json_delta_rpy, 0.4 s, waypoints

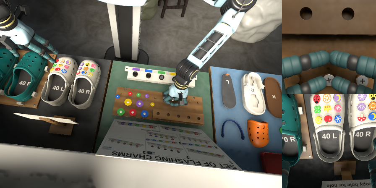R 465 -211 240, 0 0 -100, 0 100 0, 112, tips 19 -66 131, 19 66 131, -19 66 131, -19 -66 131. L 492 359 15, 33 2 -94, 5 -100 -1, 0, tips 19 7 109, 19 -7 109, -19 -11 109, -19 11 109. Base. Camera 735 189 710, -36 0 -93, -15 99 6

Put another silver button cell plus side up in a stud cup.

{"right": {"position": {"x": 0.5, "y": 0.3, "z": -0.1}}, "left": {"position": {"x": -9.0, "y": -12.6, "z": 26.5}, "rotation": {"roll": -0.1, "pitch": 0.1, "yaw": -1.0}, "thumb": {"thumb_x": 0.0, "thumb_y": -0.4, "thumb_z": -0.5}, "index": {"index_x": 0.0, "index_y": 1.1, "index_z": -1.2}, "middle": {"middle_x": 0.0, "middle_y": 4.8, "middle_z": -1.5}, "ring": {"ring_x": 0.0, "ring_y": -3.4, "ring_z": -1.6}}, "base": {"forward": 0.0, "left": -0.1, "turn_left": 0.0}}
